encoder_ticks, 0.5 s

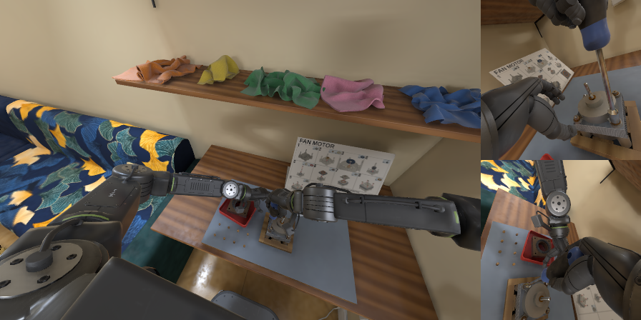R joints 87 34 -108 125 45 -51 54, 407 2 257, 1 -3 -100, 60 80 -2, 20, tips 13 22 104, 20 56 106, 4 53 105, -9 36 47, -18 35 42. L joints 56 41 -95 92 109 -9 -30, 478 29 139, -4 -45 -89, -63 70 -33, 49, tips 13 -8 104, 20 -70 106, 5 -70 105, -8 -34 55, -18 -33 50. Torso joints 841. Base. Camera 132 27 753, 66 23 -71, 33 -94 0
3038,2435,815,3470,2564,1467,2666,20,13,22,104,20,56,106,4,53,105,-9,36,47,-18,35,42,2681,2517,968,3097,3283,1951,1707,49,13,-8,104,20,-70,106,5,-70,105,-8,-34,55,-18,-33,50,841,0,0,2048

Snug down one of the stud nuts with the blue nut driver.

3031,2435,815,3468,2555,1465,2671,5,20,45,96,17,40,100,4,45,101,-9,35,47,-18,35,42,2681,2516,968,3096,3283,1951,1707,50,13,-9,105,20,-70,106,5,-70,105,-8,-34,55,-18,-33,50,841,0,0,2048
